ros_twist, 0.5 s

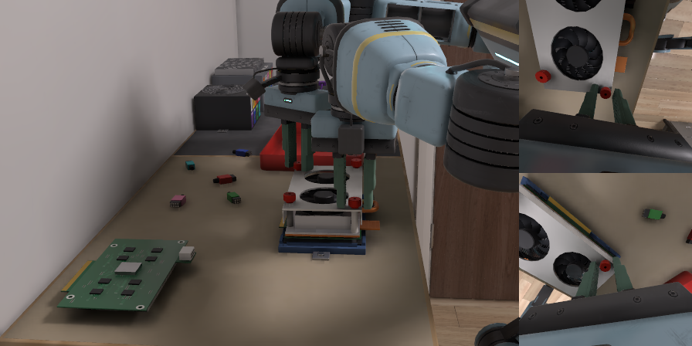R 515 -5 80, 1 0 -100, 73 -68 0, 26. L 442 176 78, -1 1 -100, -97 23 1, 26. Base. Camera 537 1070 409, 4 -95 -31, -100 -3 -4

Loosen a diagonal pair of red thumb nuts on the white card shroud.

right_twist: {linear: {x: 0.000, y: 0.000, z: 0.001}, angular: {x: 0.01, y: 0.00, z: -2.04}}
right_gripper: {position: 0.026}
left_twist: {linear: {x: 0.000, y: 0.000, z: 0.000}, angular: {x: 0.00, y: 0.00, z: -2.03}}
left_gripper: {position: 0.026}
cmd_vel: {linear: {x: 0.000, y: 0.000}, angular: {z: 0.000}}
